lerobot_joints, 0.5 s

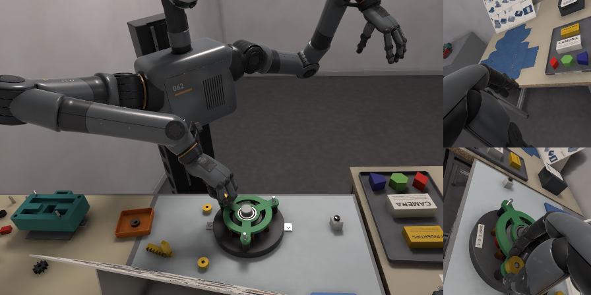R joints 113 90 -113 140 -113 43 -121, 400 -114 77, 1 1 -100, 91 42 1, 22, tips 16 27 124, 25 65 125, 6 66 125, -13 40 67. L joints -1 63 56 123 80 -113 11, 370 504 280, 0 0 -100, -100 0 0, 96, tips 17 13 122, 29 -106 123, 6 -107 125, -18 -107 121. Torso joints 589. Base. Camera 935 -371 663, -72 37 -58, 53 84 -12
{"right_j1.pos": 112.7, "right_j2.pos": 90.3, "right_j3.pos": -112.7, "right_j4.pos": 140.2, "right_j5.pos": -112.7, "right_j6.pos": 42.9, "right_j7.pos": -121.5, "right_grip.pos": 23, "right_thumb_x.pos": 15.9, "right_thumb_y.pos": 26.8, "right_thumb_z.pos": 123.7, "right_index_x.pos": 25.2, "right_index_y.pos": 65.4, "right_index_z.pos": 124.8, "right_middle_x.pos": 5.6, "right_middle_y.pos": 66.0, "right_middle_z.pos": 124.7, "right_ring_x.pos": -13.1, "right_ring_y.pos": 39.9, "right_ring_z.pos": 66.6, "left_j1.pos": -1.2, "left_j2.pos": 63.4, "left_j3.pos": 56.2, "left_j4.pos": 123.4, "left_j5.pos": 80.2, "left_j6.pos": -113.2, "left_j7.pos": 11.2, "left_grip.pos": 100, "left_thumb_x.pos": 16.9, "left_thumb_y.pos": 12.6, "left_thumb_z.pos": 122.0, "left_index_x.pos": 29.1, "left_index_y.pos": -106.0, "left_index_z.pos": 123.5, "left_middle_x.pos": 5.6, "left_middle_y.pos": -106.9, "left_middle_z.pos": 124.6, "left_ring_x.pos": -18.0, "left_ring_y.pos": -107.0, "left_ring_z.pos": 121.0, "t1.pos": 588.9, "forward.pos": 0.0, "left.pos": 0.0, "turn_left.pos": 0.0}

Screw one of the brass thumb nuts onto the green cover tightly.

{"right_j1.pos": 111.1, "right_j2.pos": 68.7, "right_j3.pos": -102.3, "right_j4.pos": 137.3, "right_j5.pos": -112.2, "right_j6.pos": 78.7, "right_j7.pos": -64.7, "right_grip.pos": 3, "right_thumb_x.pos": 21.0, "right_thumb_y.pos": 61.7, "right_thumb_z.pos": 109.1, "right_index_x.pos": 23.6, "right_index_y.pos": 46.0, "right_index_z.pos": 118.2, "right_middle_x.pos": 5.6, "right_middle_y.pos": 49.7, "right_middle_z.pos": 117.3, "right_ring_x.pos": -13.2, "right_ring_y.pos": 40.2, "right_ring_z.pos": 61.8, "left_j1.pos": -1.2, "left_j2.pos": 63.4, "left_j3.pos": 56.2, "left_j4.pos": 123.4, "left_j5.pos": 80.2, "left_j6.pos": -113.2, "left_j7.pos": 11.2, "left_grip.pos": 100, "left_thumb_x.pos": 16.9, "left_thumb_y.pos": 12.6, "left_thumb_z.pos": 122.0, "left_index_x.pos": 29.1, "left_index_y.pos": -106.0, "left_index_z.pos": 123.5, "left_middle_x.pos": 5.6, "left_middle_y.pos": -106.9, "left_middle_z.pos": 124.6, "left_ring_x.pos": -18.0, "left_ring_y.pos": -107.0, "left_ring_z.pos": 121.0, "t1.pos": 588.9, "forward.pos": 0.0, "left.pos": 0.0, "turn_left.pos": 0.0}
